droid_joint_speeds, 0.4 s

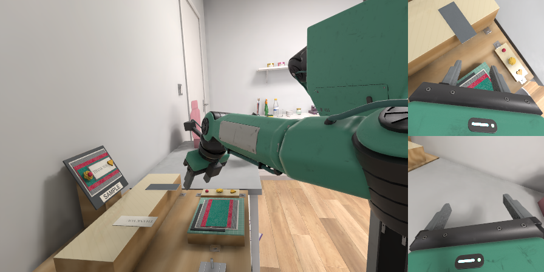R joints -33 -7 60 128 79 -50 102, 288 -540 105, 94 -17 -28, -5 -92 38, 110. L joints 66 22 -86 104 -123 55 19, 545 -90 105, 24 -54 -81, -91 -42 1, 60. Torso joints 676. Base. Camera 631 518 354, -18 -96 -19, -98 20 -7

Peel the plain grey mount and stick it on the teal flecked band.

[0.00, 0.00, 0.00, 0.00, 0.00, 0.00, 0.00, 0.00, -0.07, -0.28, 0.09, -0.17, -0.48, 0.34, 0.79, 0.46, 0.000, 0.000, 0.000, 0.000]
